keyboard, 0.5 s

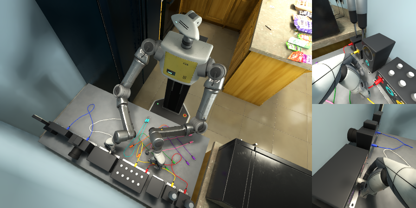R -288 1180 224, 4 89 -45, -87 25 42, 0, tips 18 42 122, 19 64 122, 7 49 68, -11 47 60. L 20 1121 122, -46 86 -21, -74 -24 63, 10, tips 17 -32 122, 18 -70 123, 7 -47 80, -11 -43 71. Base. Camera 1229, 3 88 47, 100 -4 0

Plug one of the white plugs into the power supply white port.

R> a2 s6 thumb -1 -1 1 L> x1
